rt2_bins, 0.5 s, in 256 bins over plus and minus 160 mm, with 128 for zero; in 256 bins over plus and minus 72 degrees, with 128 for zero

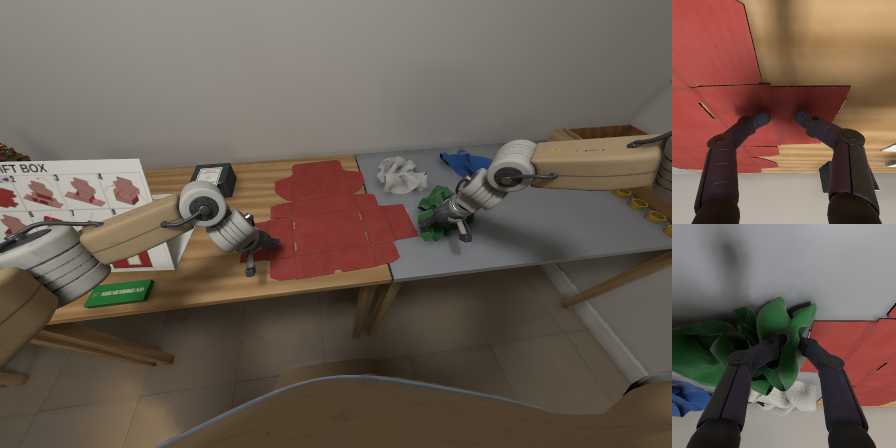R 488 -359 833, 34 2 -94, -4 100 0, 0, tips 0 -3 146, 0 12 149. L 484 158 817, 43 1 -90, -5 100 -1, 27, tips 0 20 144, 0 -23 145. Base. Head -7 51. Camera 95 -12 1373, 63 -8 -78, -12 -99 0

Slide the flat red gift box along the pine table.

0 128 128 128 128 128 128 255 128 128 128 128 128 128 128 129 129 128 128 128 185 128 128 128 128 128 128 128 128 128 128 128
